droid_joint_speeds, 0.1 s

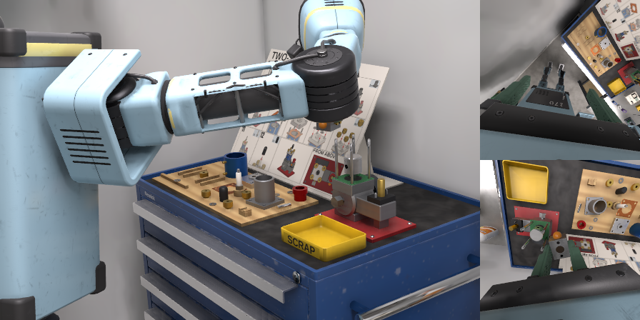R joints 120 78 -94 98 -83 105 35, 392 -491 203, 0 1 -100, 24 97 1, 31. L joints 162 -2 -117 58 -24 105 -127, 361 -10 478, 0 0 -100, 0 -100 0, 110. Torso joints 509. Base. Camera -997 -889 558, 88 37 -29, 37 -93 -6

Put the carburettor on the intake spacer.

[0.02, 0.45, 0.12, -0.11, -0.16, 0.20, 0.04, 0.83, 0.00, 0.00, 0.00, 0.00, 0.00, 0.00, 0.00, 0.00, 0.000, 0.000, 0.000, 0.00]
